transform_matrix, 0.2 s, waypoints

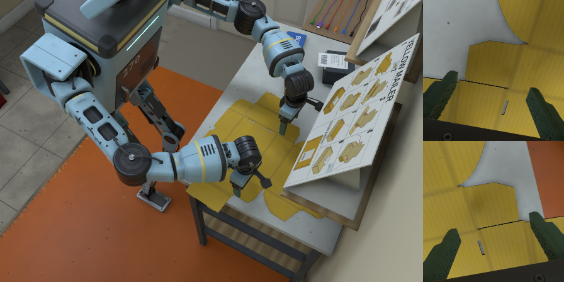R 587 -163 879, 1 4 -100, -13 -99 -4, 85. L 620 126 874, -1 -4 -100, -13 -99 4, 85. Base. Camera 781 -649 1951, -29 45 -84, 87 48 -4
right matrix: 0.992 -0.127 0.007 0.587 -0.127 -0.991 0.040 -0.163 0.002 -0.040 -0.999 0.879; gripper: 0.085
left matrix: 0.992 -0.128 -0.006 0.620 -0.129 -0.991 -0.036 0.126 -0.001 0.037 -0.999 0.874; gripper: 0.085
base: 0.000 0.000 0.000

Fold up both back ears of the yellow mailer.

right matrix: 0.992 -0.127 0.008 0.592 -0.127 -0.991 0.041 -0.163 0.003 -0.041 -0.999 0.861
left matrix: 0.992 -0.128 -0.010 0.627 -0.128 -0.991 -0.039 0.128 -0.005 0.040 -0.999 0.858
